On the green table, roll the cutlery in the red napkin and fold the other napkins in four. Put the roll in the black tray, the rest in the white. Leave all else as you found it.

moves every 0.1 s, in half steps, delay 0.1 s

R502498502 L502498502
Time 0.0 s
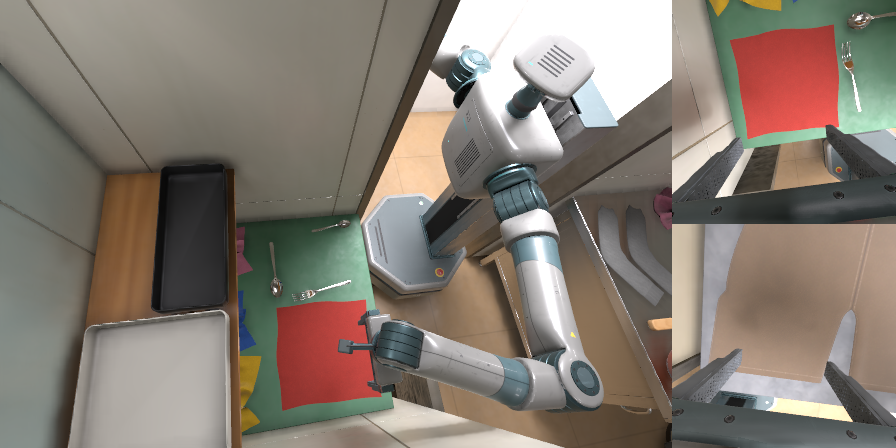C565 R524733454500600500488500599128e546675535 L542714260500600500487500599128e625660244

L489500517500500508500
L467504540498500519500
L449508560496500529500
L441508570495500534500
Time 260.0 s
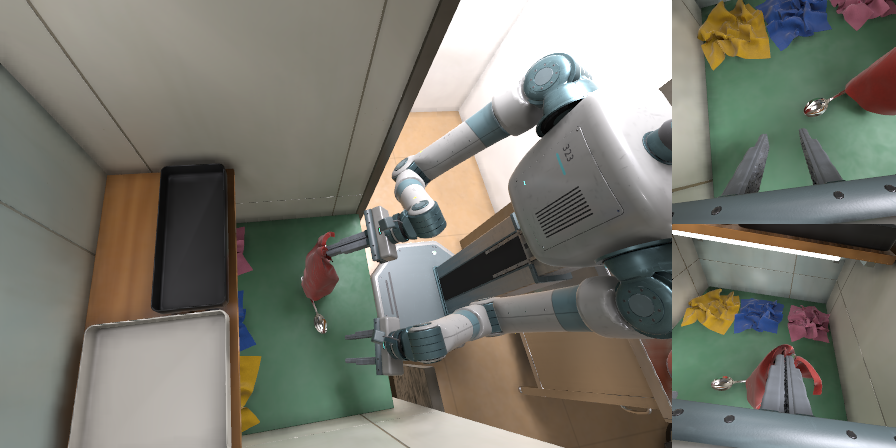C565 R518706321424564491488500599002e586716391 L534740263450587501504501600048e636728284

R523502512 L478506531498540492497
R523502512 L480506529498538492500
R523504512500500502500 L480506529498538492500
R523504512 L480508531500538490500
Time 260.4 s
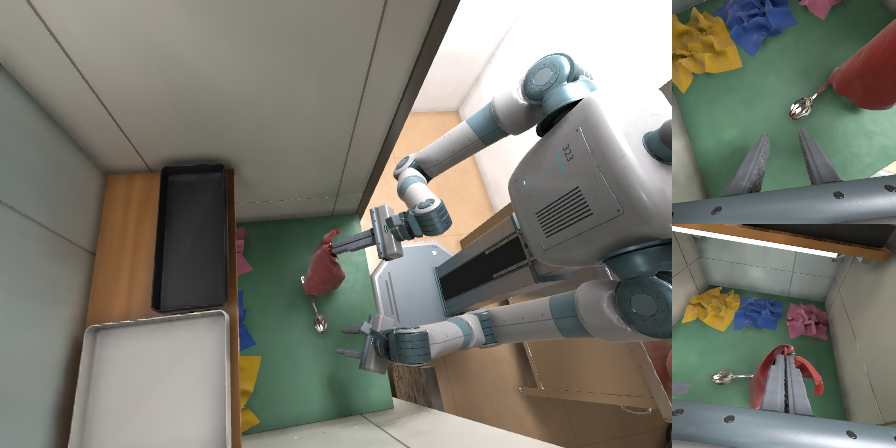C565 R522706323423564491488500599002e588717393 L530741269457589511528502596045e630727276

R523502512498500502500 L478508531500538490500
R523502512 L478510533496538493500
R525502511 L478512533495538495497
R525504511500500502500 L479512535495536495500
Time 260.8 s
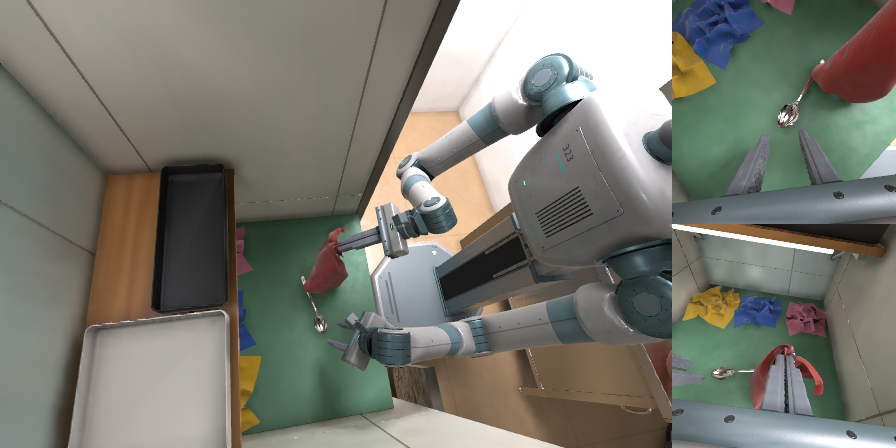C565 R526707325423563490488500599002e591718396 L526743274466592519550501587045e622725270

R523502512 L479514535494534493500e457486491
R523504512500500502500 L479514537492536493500
R521502512 L479516537492536493500
R516502507 L479514535493536495500
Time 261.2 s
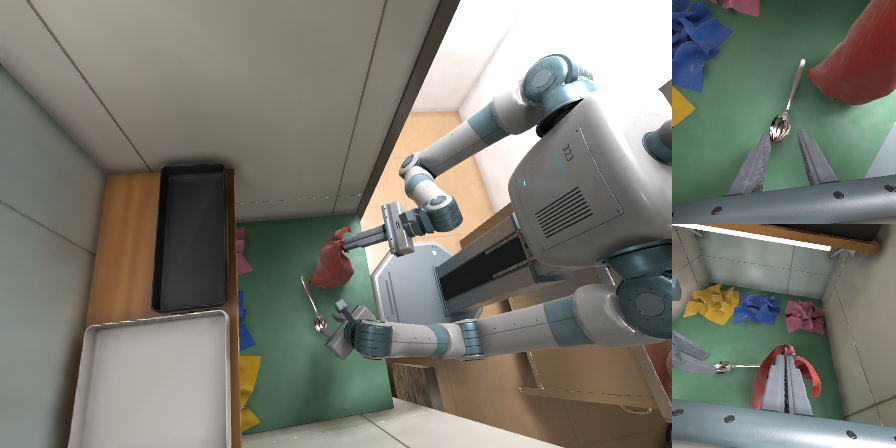C565 R530708327422562490488500599002e594720398 L521746281474594522568502573042e615722267

L479514535495534495500
L478514533495534495500
L478514533492536493497
L480516533492536493500
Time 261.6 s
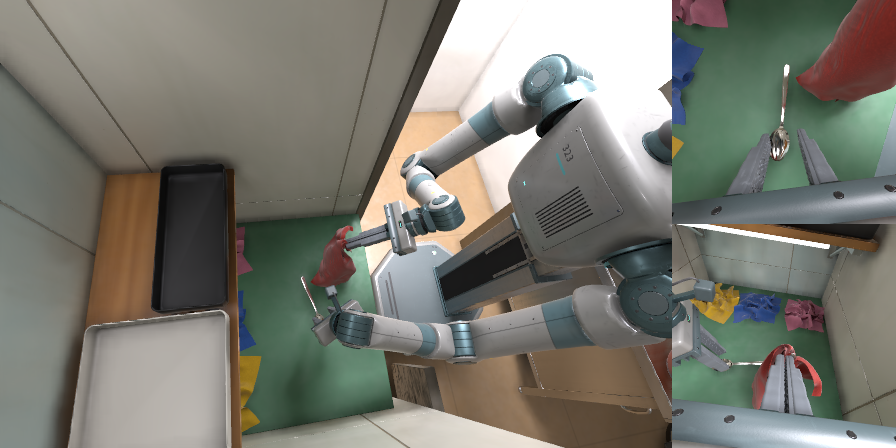C565 R531709328422562490488500599002e595720399 L517750287483596523583501556042e608719266

L484520530493534495500
L485524526497522496500
L488526521
L492528518
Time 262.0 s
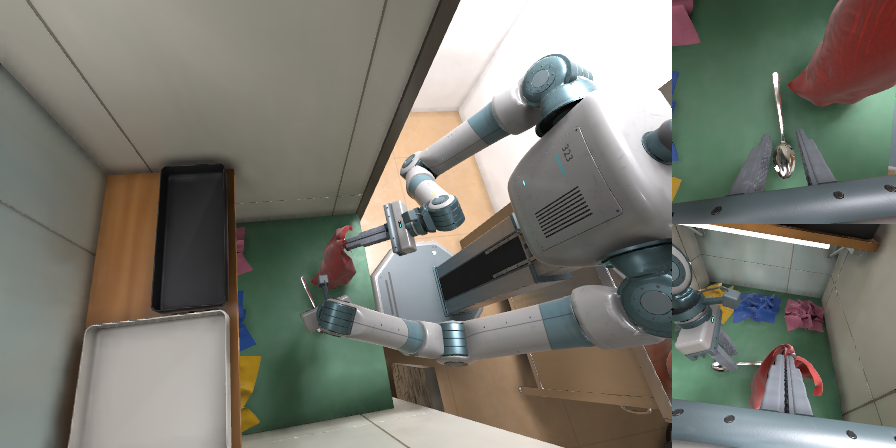C565 R531709328422562490488500599002e595720399 L514754292491597522592500540039e600715265

L495530513500500502500
L498528509
L499524506
L499518506
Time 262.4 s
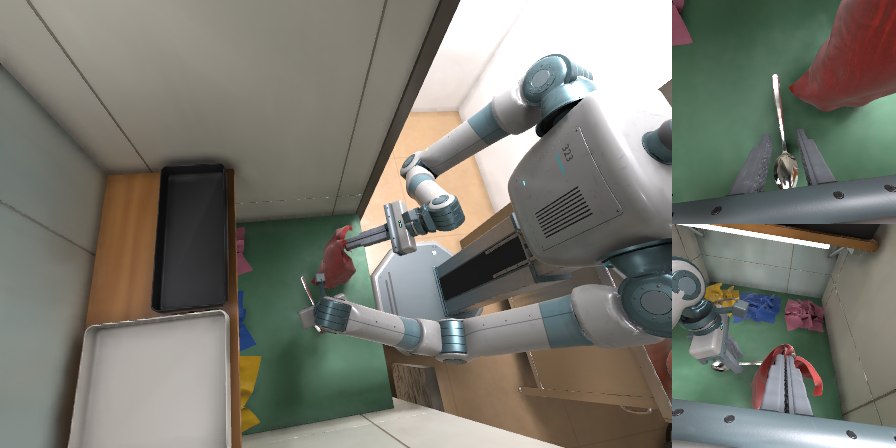C565 R531709328422562490488500599002e595720399 L513759294491597522592500539039e600715266

L501514506
hold
L502502502
hold
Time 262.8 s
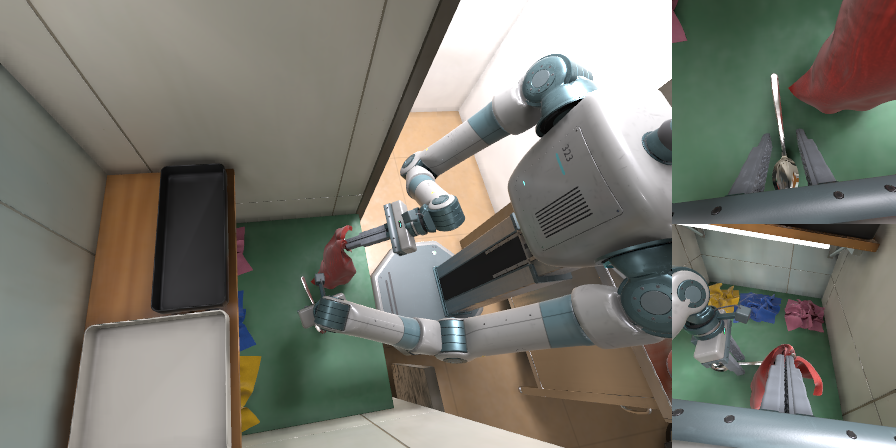C565 R531709328422562490488500599002e595720399 L512762295490597522592500539039e601716267

hold
hold
hold
L502498500500500500494
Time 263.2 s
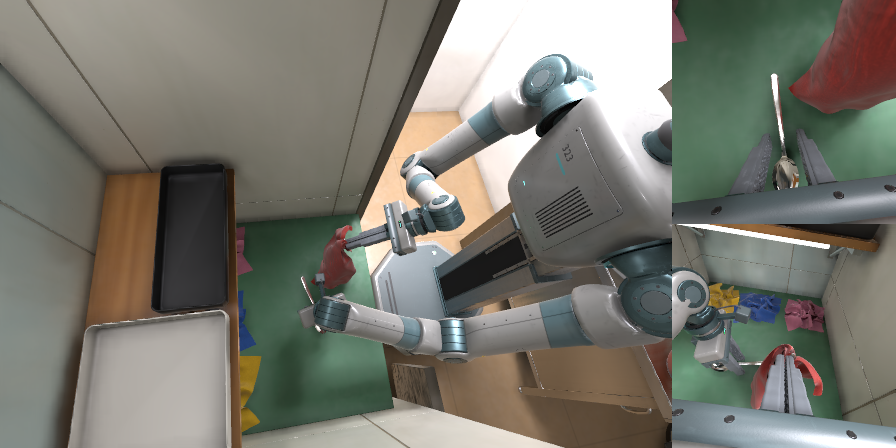C565 R531709328422562490488500599002e595720399 L512762295490597522592500539039e601716267

hold
L502498500500500500494
hold
L502498500500500500494
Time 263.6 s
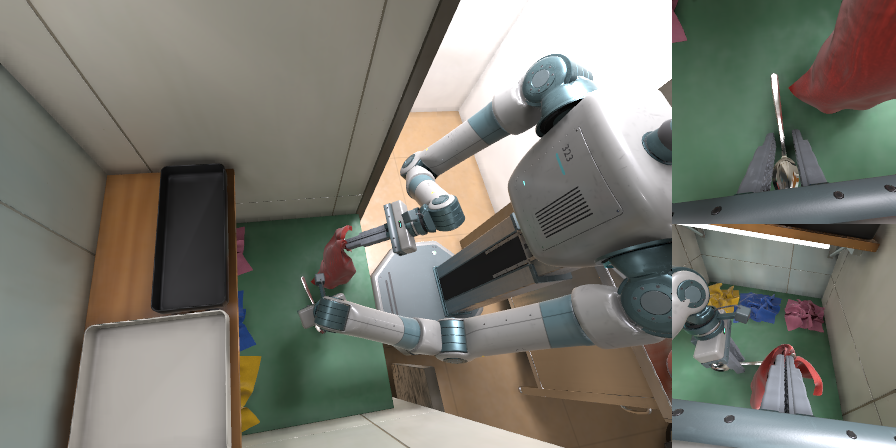C565 R531709328422562490488500599002e595720399 L512762295490597522592500539027e601716267

hold
hold
hold
L500498500500500500494
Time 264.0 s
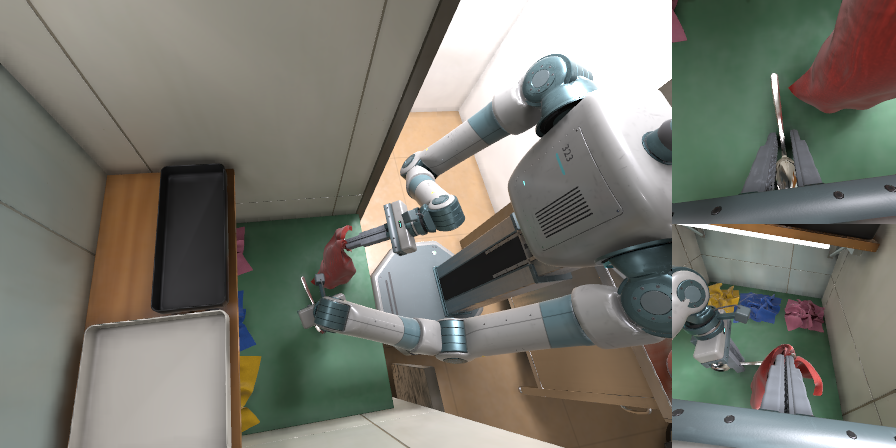C565 R531709328422562490488500599002e595720399 L512762295491597522592500539021e601716267

hold
L500498502500500500495
L502498502
L502498502500500500497
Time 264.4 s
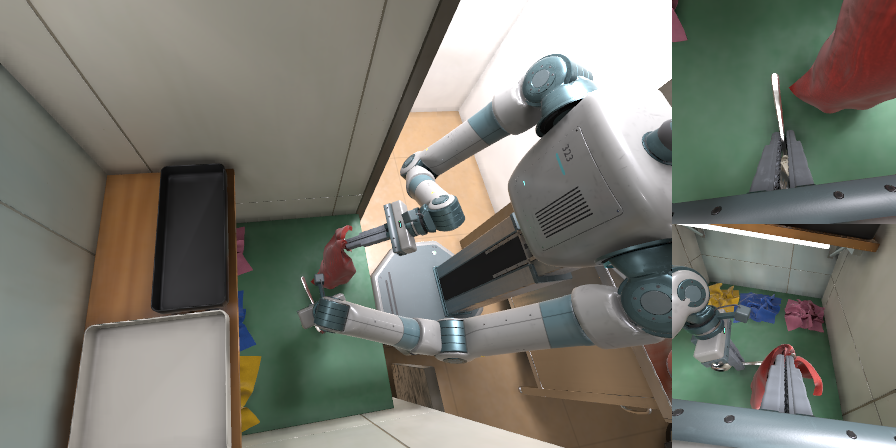C565 R531709328422562490488500599002e595720399 L512762295491597522592500539010e601715267

hold
L502498500500500500497
hold
hold
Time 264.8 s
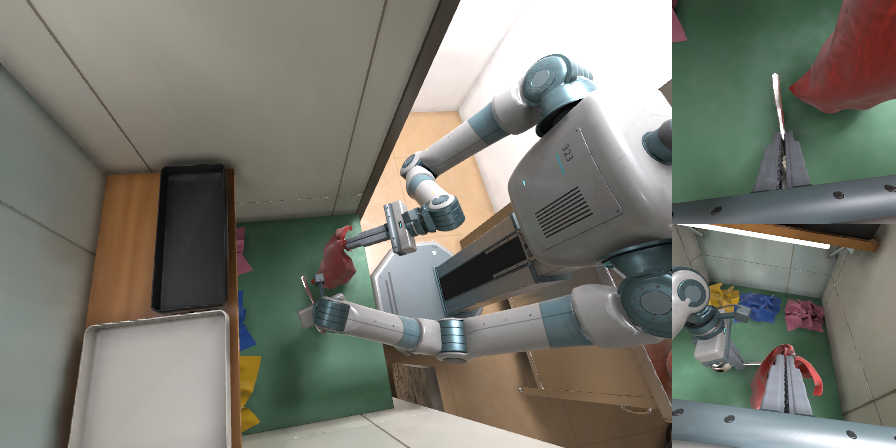C565 R531709328422562490488500599002e595720399 L512762295491597522592500539006e601715267

L502498502498500500504
hold
hold
hold
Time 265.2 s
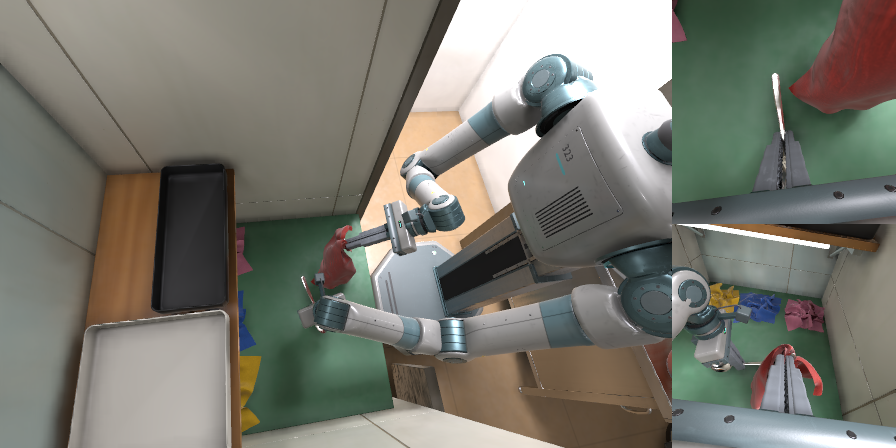C565 R531709328422562490488500599002e595720399 L512762295491597522592500539006e601715267

hold
hold
L502492498
L503484495
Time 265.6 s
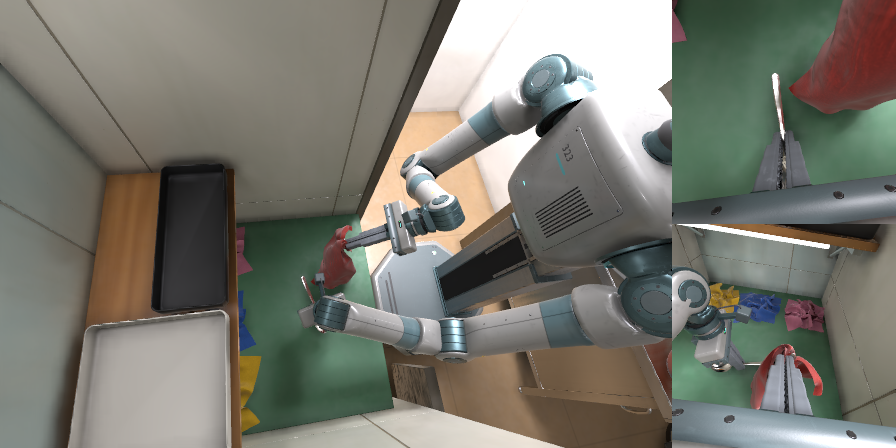C565 R531709328422562490488500599002e595720399 L512762295491597522592500539006e601716267

L501478494
L503478493
L502480491e496496501
L503480487500498500500
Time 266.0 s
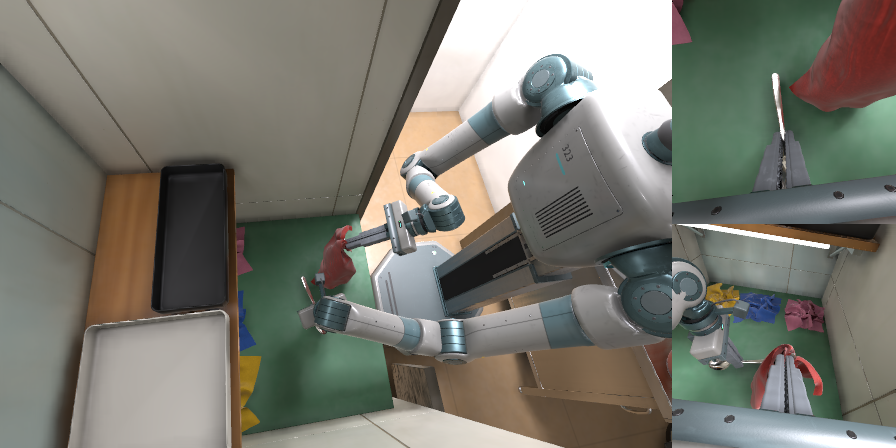C565 R531709328422562490488500599002e595720399 L512759294491597522592500539006e600715266

L504484481502488502500
L506488470502476502500
L506492462503468504500
L505492458503464504500
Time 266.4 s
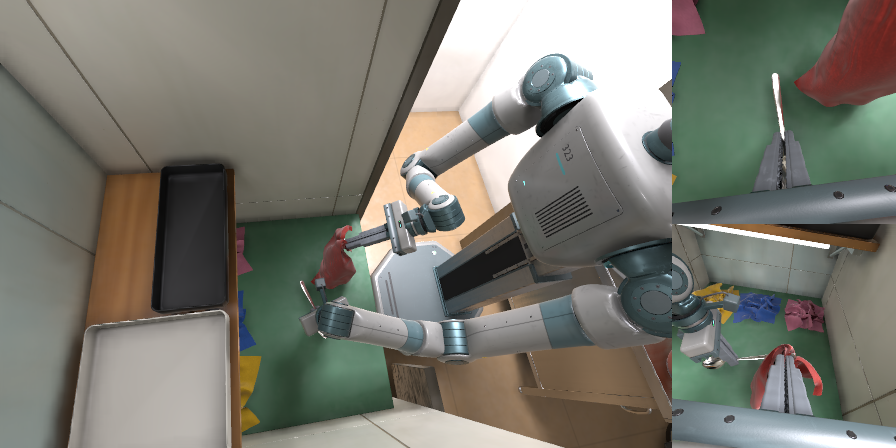C565 R531709328422562490488500599002e595720399 L513756290488597522588500548006e601716266

L505494456502464502500
L505496456502464502500
L505494454500464502500
L505496454501464504500
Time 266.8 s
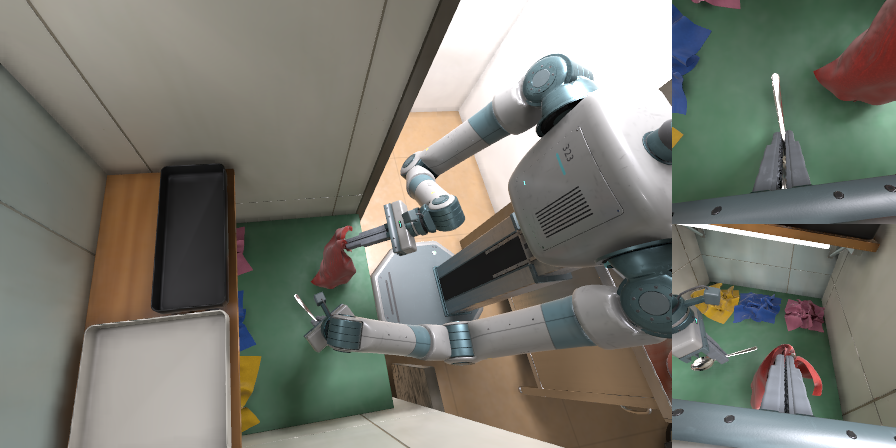C565 R531709328422562490488500599002e595720399 L513756282482596520575500566006e606718265

L505494456503464504500
L505494456503464504500
L507494456502464502500
L507496454502464502500e515508511
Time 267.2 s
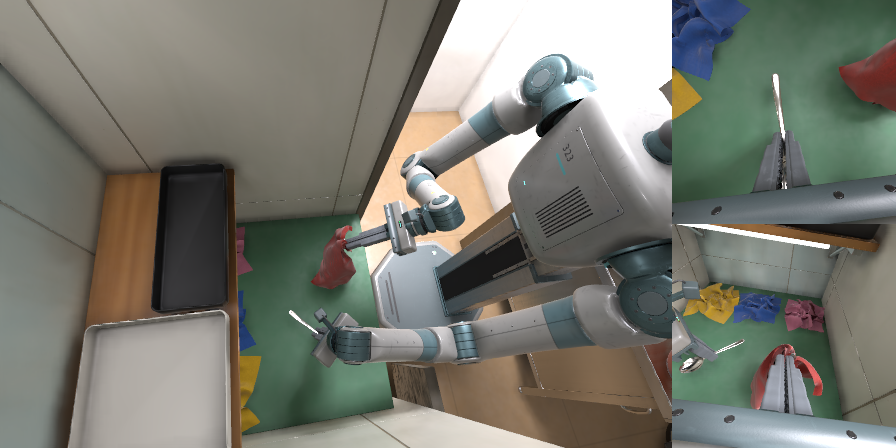C565 R531709328422562490488500599002e595720399 L514755273475595517558500582006e610720265

L507498454500464500500
L509500453500462500500
L510502453500462498500
L512502452500462498500
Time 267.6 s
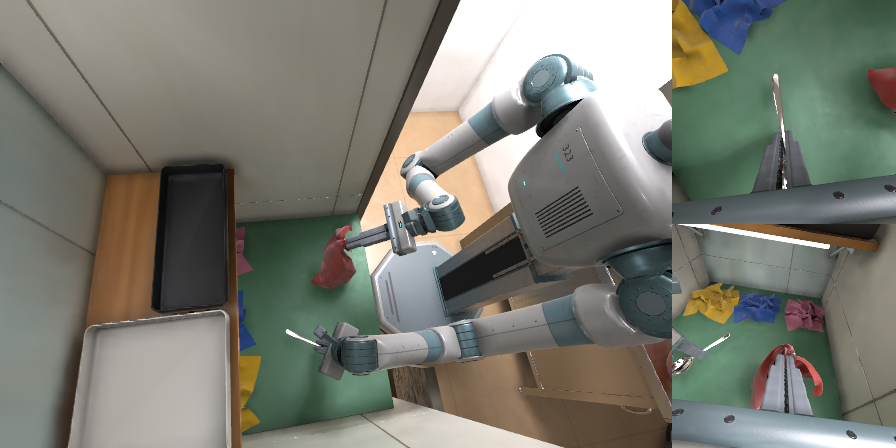C565 R531709328422562490488500599002e595720399 L515755265472595512537500593006e612721267

L510502451498462498500
L510502453498462498500
L510502453500462498500
L510502453500462498500
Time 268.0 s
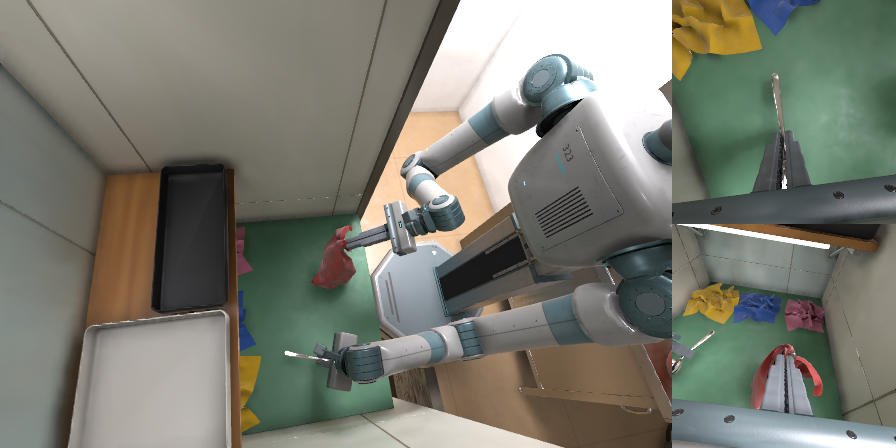C565 R531709328422562490488500599002e595720399 L517756256471596504514500599006e614722268

L511504455499462496500
L510506461497464496500
L508508472498474498500
L506510480
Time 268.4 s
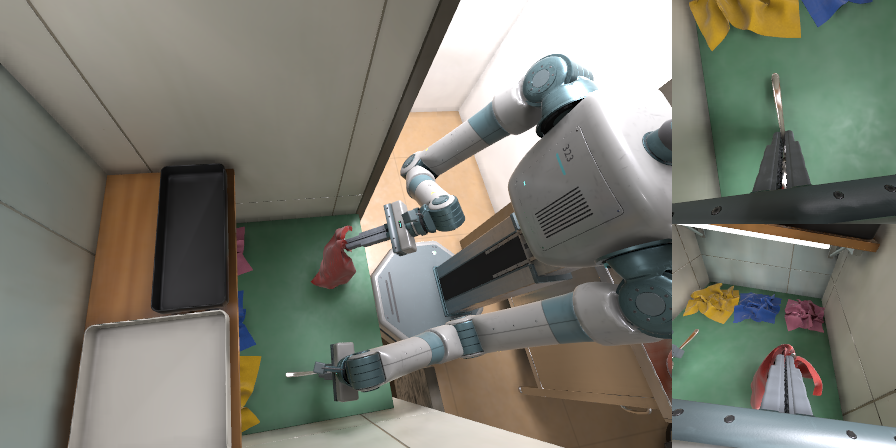C565 R531709328422562490488500599002e595720399 L518757248473596497491500600006e614722270

L504512489
L505514493
L503516495
L504516497
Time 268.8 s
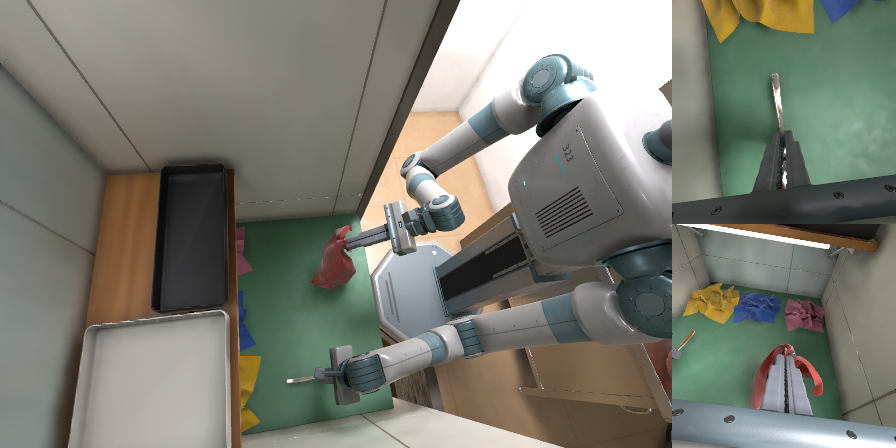C565 R531709328422562490488500599002e595720399 L519760246473596496487500599006e615722270

L502510500
hold
hold
hold
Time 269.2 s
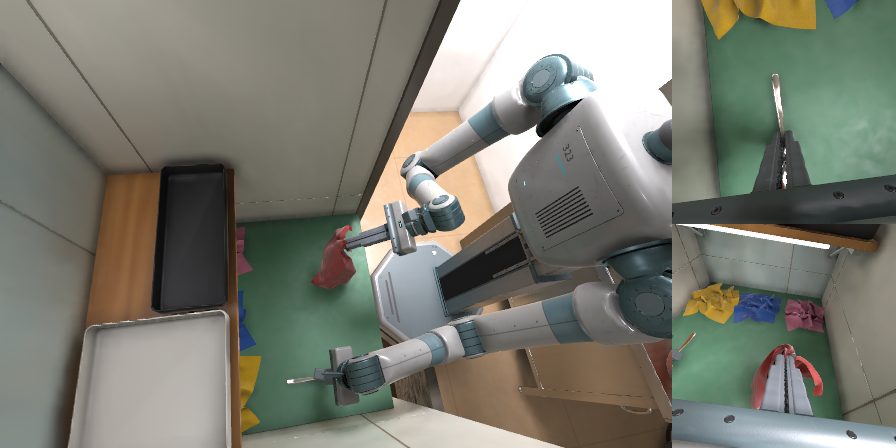C565 R531709328422562490488500599002e595720399 L519762245473596496487501599006e615722270

Re522510489
Re550520473
Re571528458
Re578526451
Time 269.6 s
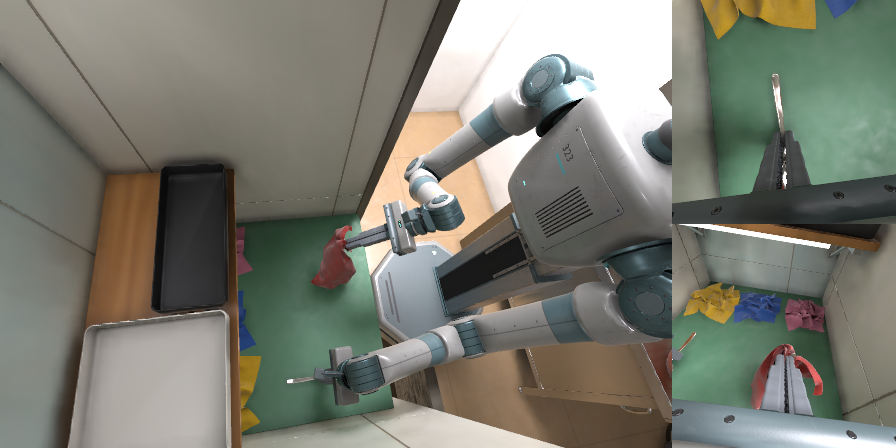C565 R531709328422562490487500599002e599722397 L519762245473596496488501599006e615722270

Re581524446
Re566516455
hold
hold
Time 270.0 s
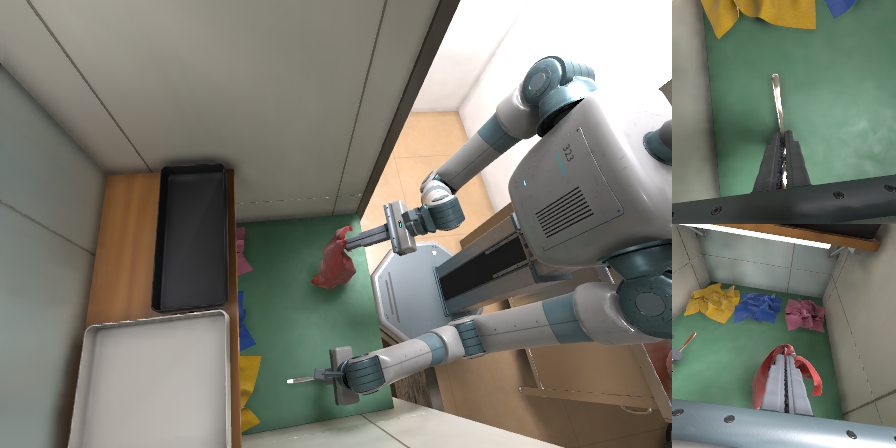C565 R531709327422562490487500599002e612726387 L519762245473596496488500599006e615722270

R500498502500500502500
hold
R502498502
hold
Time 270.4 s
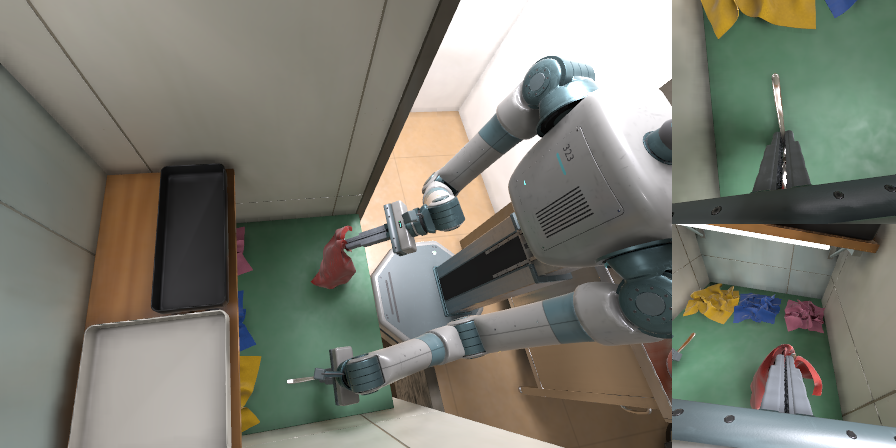C565 R531709328422562490487499599002e614726387 L519762245473596496488501599006e615722270

hold
hold
hold
R493506497500500498500 L500498500500500500512
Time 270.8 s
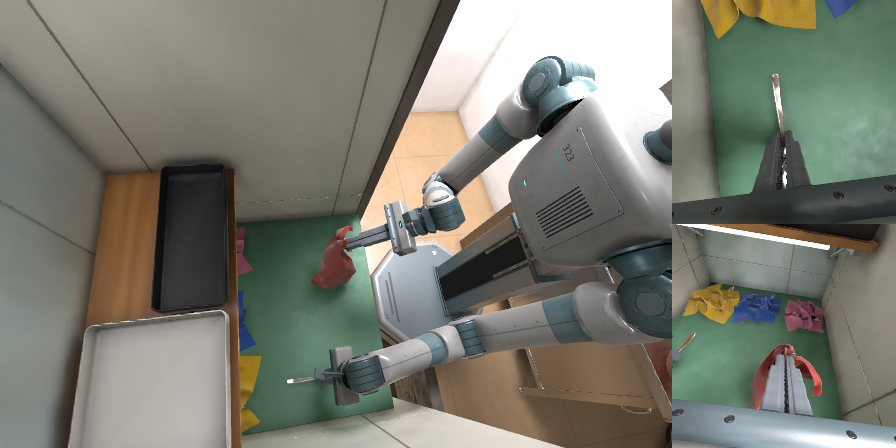C565 R531709328422562490487500599002e614726387 L519762245473596496488500599006e615722270

R486512493499500496500 L500498500500500500526
R482518492499500496500
R481518490499500496500 L502496502500500502503
R481518490501500494500 L505486503
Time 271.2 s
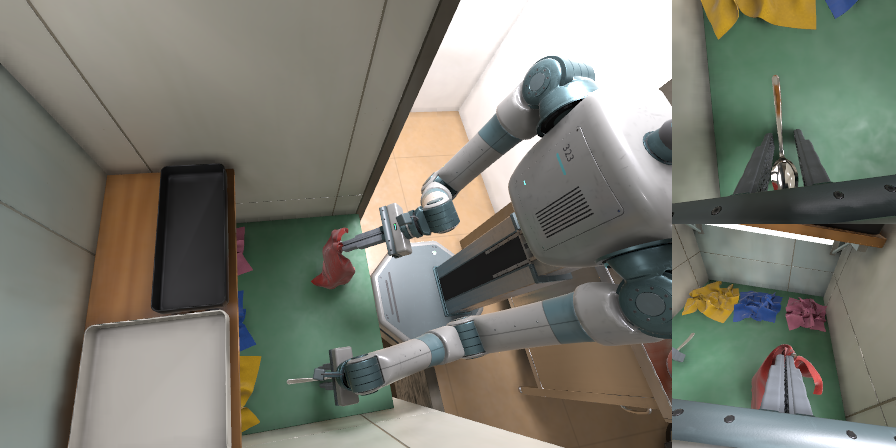C565 R528711326423563490488500599002e613726386 L519762245473596496488500599035e615722270

R479518490 L509474504500500500503
R479520490501500494500 L509464506
R478520490 L509460506
R477520488499500494500 L512460510
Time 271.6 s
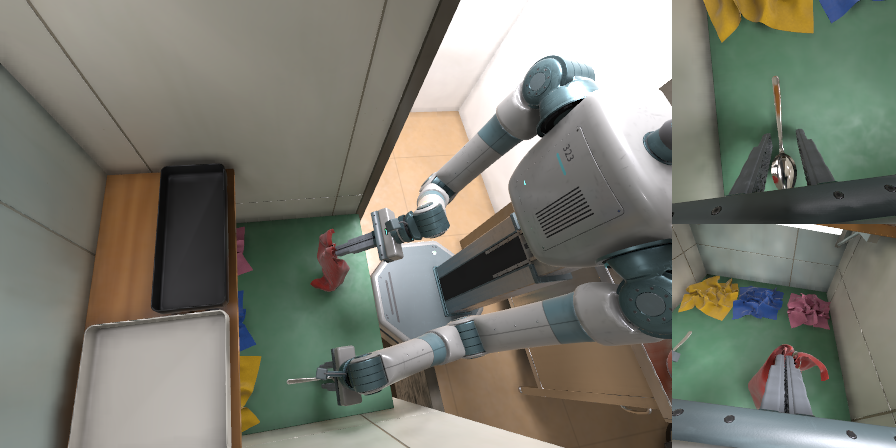C565 R524715324426566491488500599002e611725384 L520757246473596496488500599038e615722270

R475522489501500494500 L513462512500502502503
R475524489501500494500 L514464518499508506500
R475526489501498494500 L515466521498514509500
R473526489 L516466527497520513500
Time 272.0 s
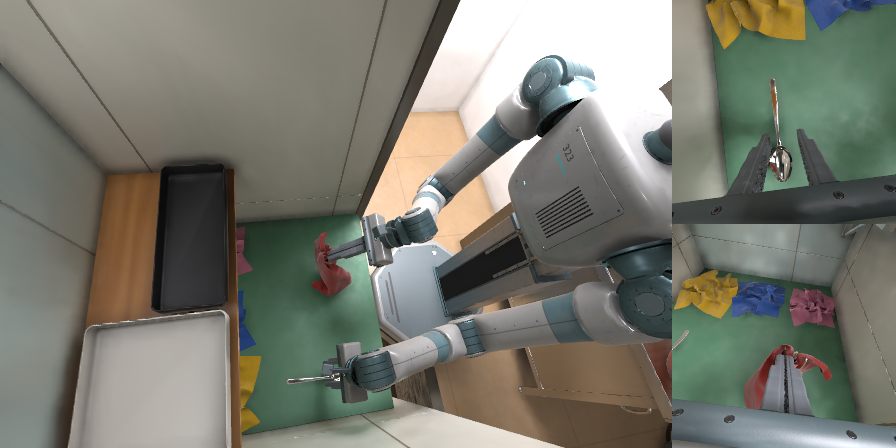C565 R519720322428569491488500599002e609725382 L522751248471596497490500600041e615722270

R473524487501500494500 L517464531497522513500e528510506
R473524487501500494500 L519466533497522513500e530510506
R473524487501500494500 L517464533497522515503e528510504
R473526487501500494500 L517466533497522515500
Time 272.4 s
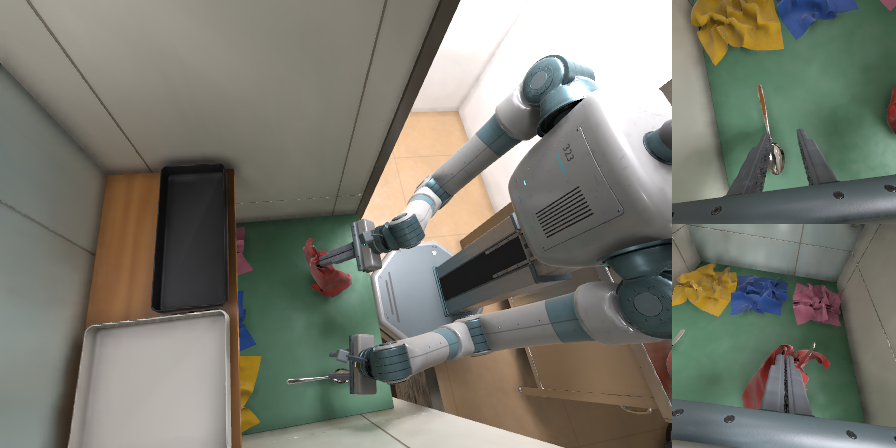C565 R514725319431572491488500599002e606723380 L525745253463593499503502600041e621724271

R473524487499500494500 L517466533497522515500
R473524487499500494500 L517466533497522513500
R473524487501500494500 L519466533497522513500
R473524487 L520464535497524515500
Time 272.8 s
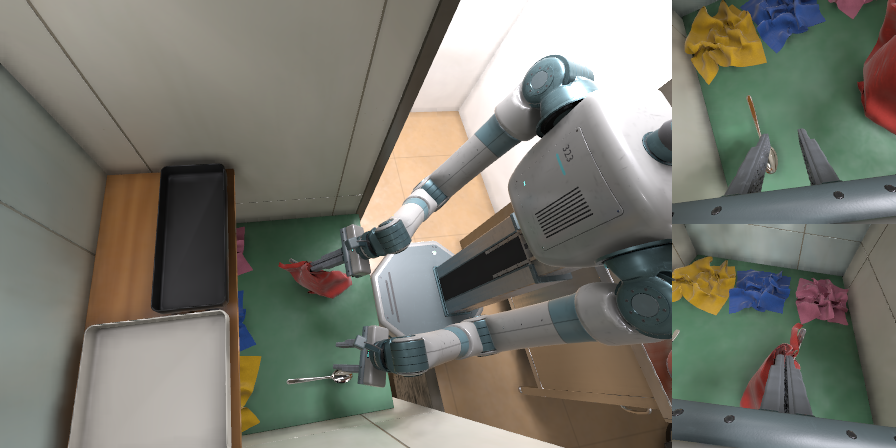C565 R509730317434575491488500599002e602722378 L528739259455589503517505598044e627726271

R473524489501500496500 L519468533497522513500
R478526490501500494500 L513476522498514509500
R480526492
R479524490499500494500 L501496504500502502500
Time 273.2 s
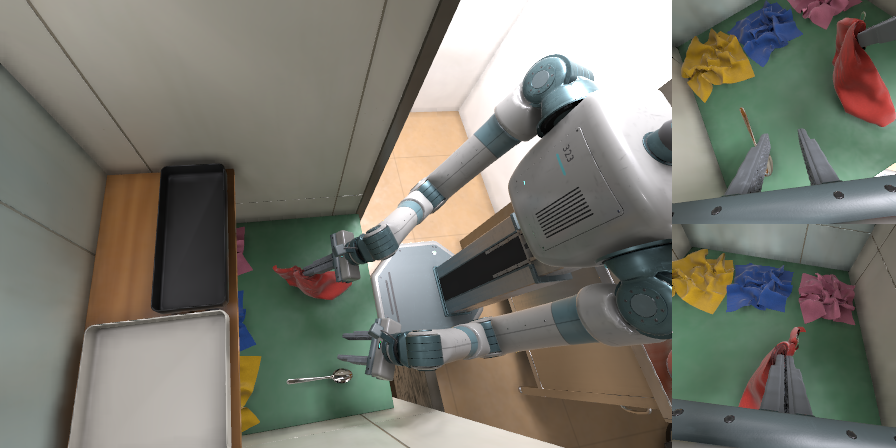C565 R504735315437577492488500599002e599721376 L530734264449586507528509596044e632727270

R482524492499500496500 L500498502
R482524492501500494500e479490496
R484526491
R482524492501498494500
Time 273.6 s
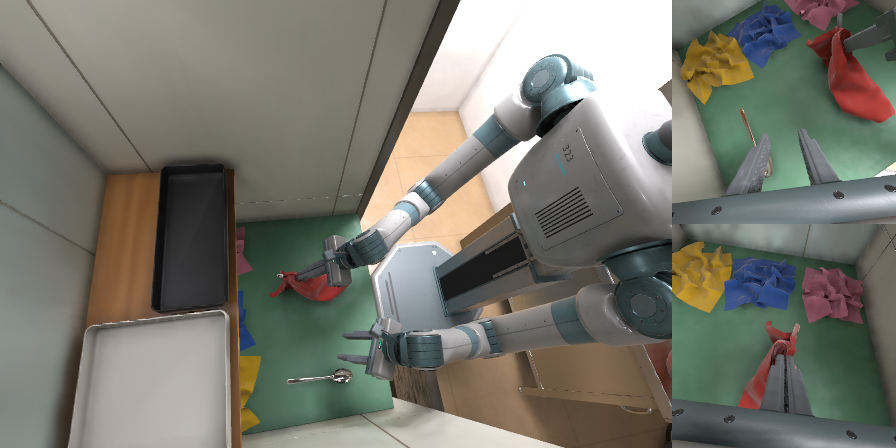C565 R500740313439579493488500599002e597719374 L530734264449585507528509596044e632727270

R482526492
R482524494499500494500
R484526491501500494500
R484524491
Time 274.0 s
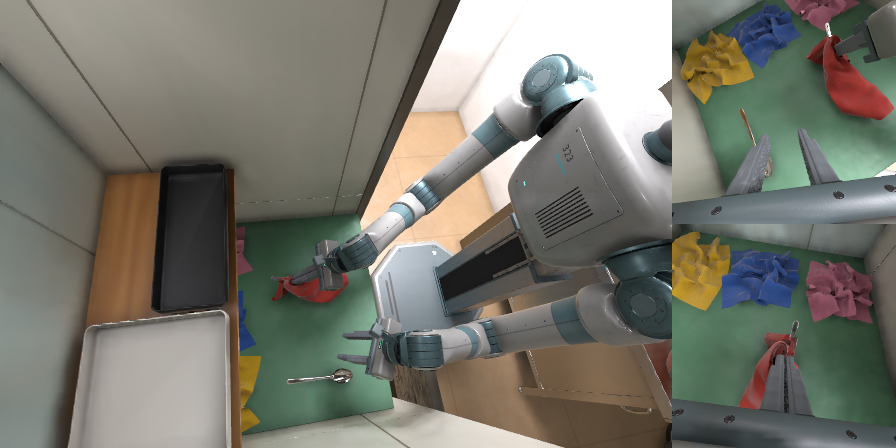C565 R496745311442581493488500599002e593717373 L530734264449586507528509596044e632727270

R482524492501500496500
R482524494499500496500
R482524494501500494500
R484524491
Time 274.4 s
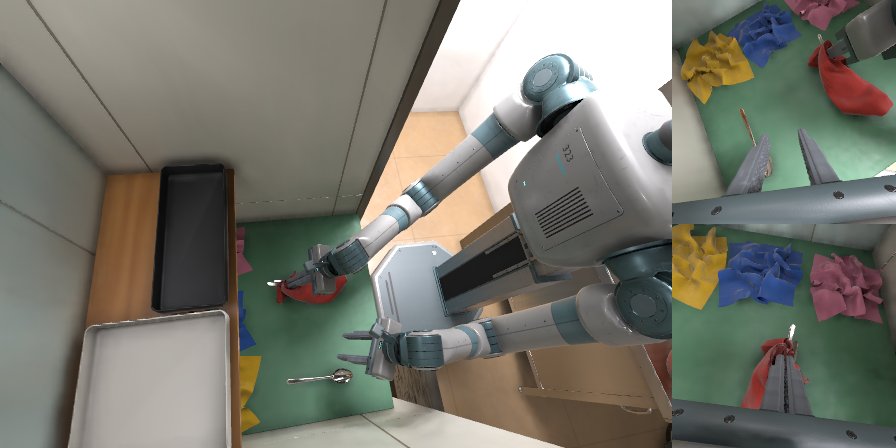C565 R493750310445583493488500599002e591716370 L530734264449585507528509596044e632727270

R484522491501500496500
R491516496499500496500
hold
L502498502
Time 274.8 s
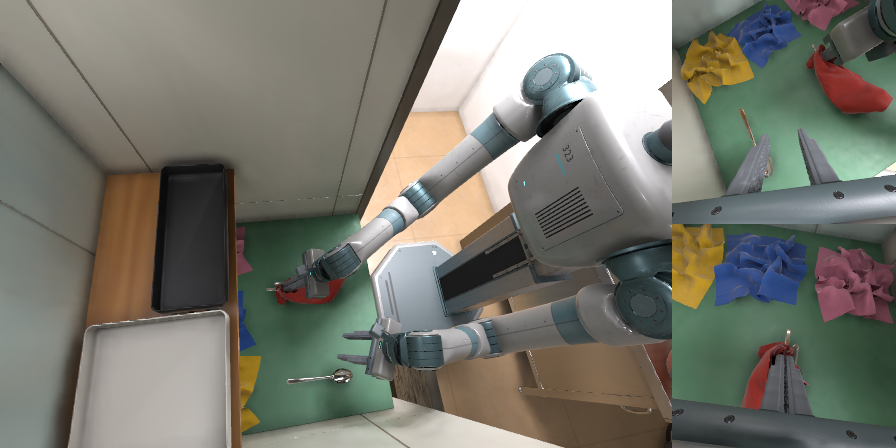C565 R490754308447585494488500599002e588713368 L530734264449585507528509596044e632727270

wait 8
R500498502
hold
hold
hold
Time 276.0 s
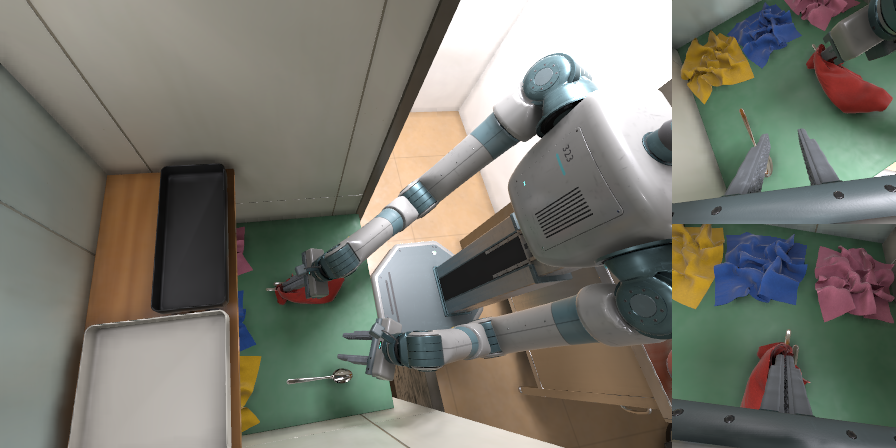C565 R490754308448585493488500599002e588713368 L530734264449585507528509596044e632727270

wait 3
R502498502500500500512
R504496501500500500524
hold
R504496501
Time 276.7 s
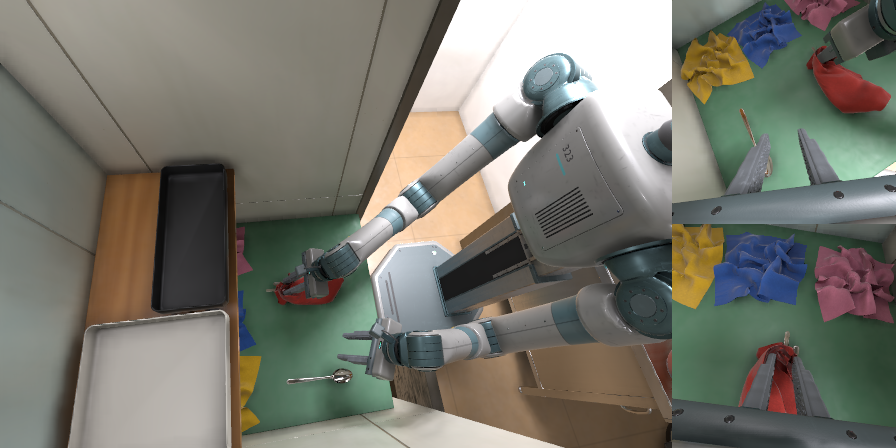C565 R490754308448585493488500599026e588713368 L530734264449585507528509596044e632727270

R507486503
R513476503500500500504
R515468505
R517466505
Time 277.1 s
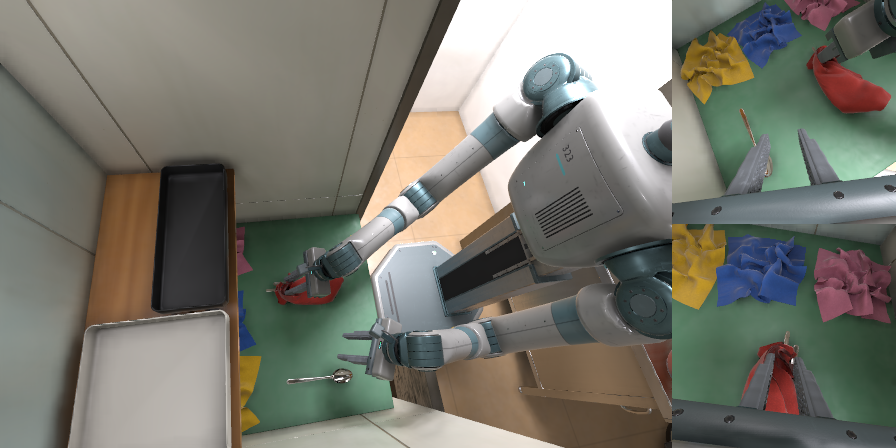C565 R491751308448585493488500599030e588714368 L530734264449585507528509596044e632727270

R517464505
R519464504500500500504
R518468508
R517470513
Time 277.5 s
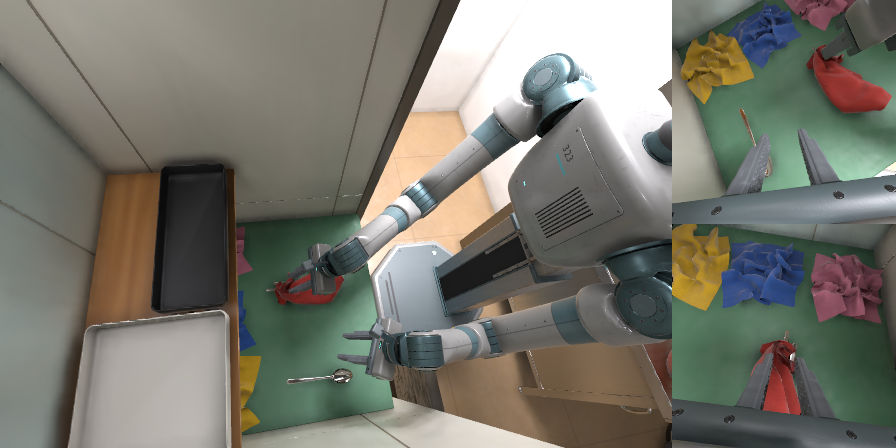C565 R494745309448585493488500599034e589714368 L530734264449585507528509596044e632727270

R515472523
R515474532500500500504
R513478540500500498500
R511480545
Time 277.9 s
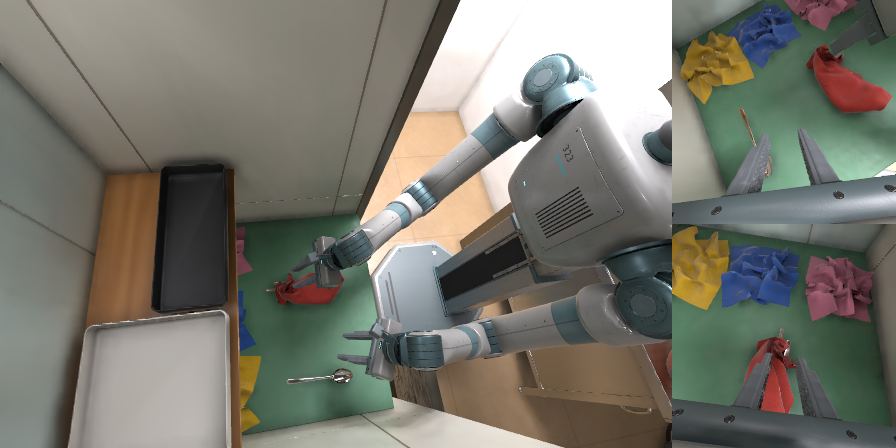C565 R497740313448585493487500599038e590715370 L530734264449585507528509596044e632727270

R510482547
R510482549502500498503e497504533
R512482549e497504533
R513482550e497504533
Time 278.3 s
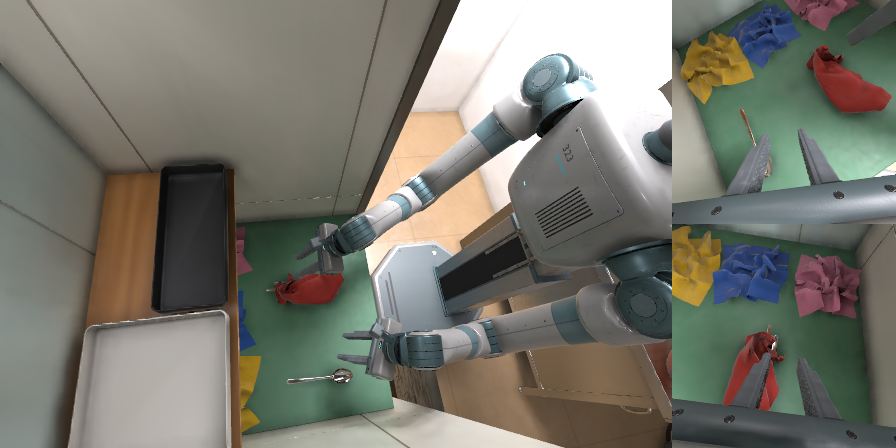C565 R499737321449586493487500599041e591717376 L530734264449585507528509596044e632727270

R512482549500500498500
R510482549500500498503
R510482549500500498500
R512484547
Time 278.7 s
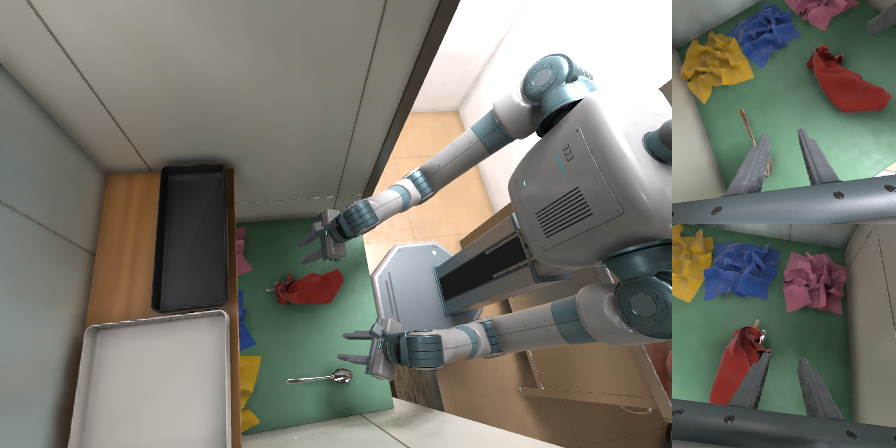C565 R501734330450586493487501599044e591718382 L530734264449585507528509596044e632727270

R509488533
hold
hold
hold
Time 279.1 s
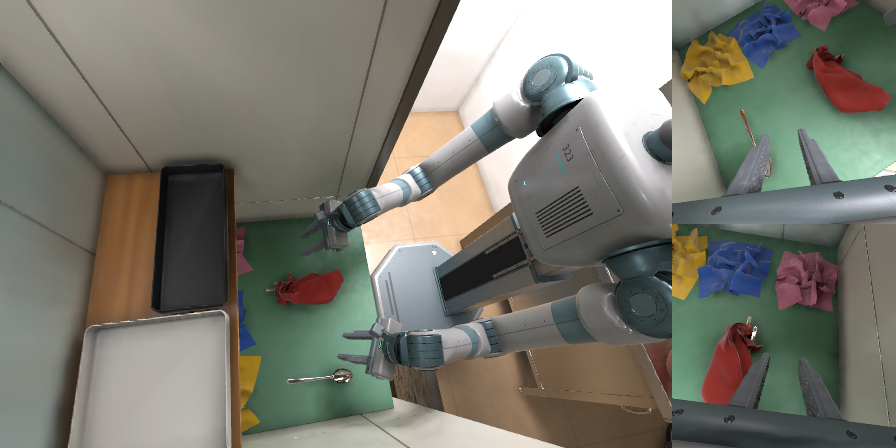C565 R502733335450586493487501599044e592719386 L530734264449585507528509596044e632727270

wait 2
L506504527502492500504
L509512551504484497508
L511518571504480497500
L512518575504478497503
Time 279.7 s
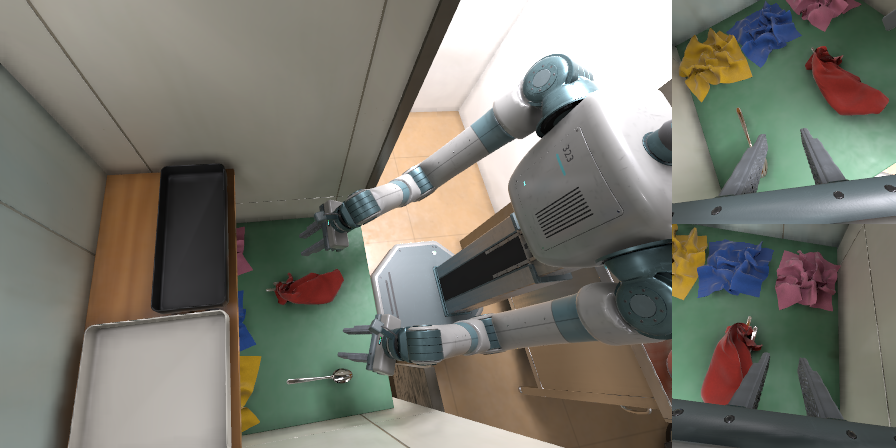C565 R502733335450586493487500599044e591718386 L531735268449586506524508597052e633728274

L512520575504478497500
L511518573505478497504e519496570
L511520573505478497500e519496551
L511520573505480497504e517500523
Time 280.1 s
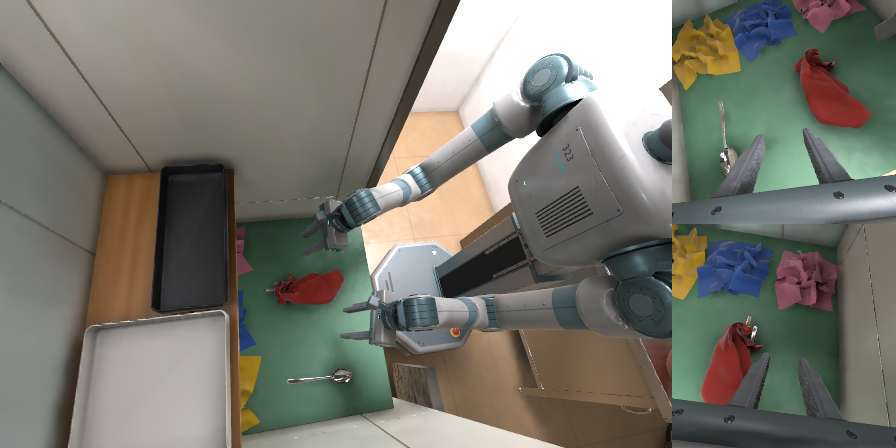C565 R502732335450586493487500599044e591718386 L533739281450587501510505599059e637727288

R502498500 L511520573505480497500e513502501
L513518571505480497503e507502494
L511520569505478497500e503500504
L508522568504480499500e497500507
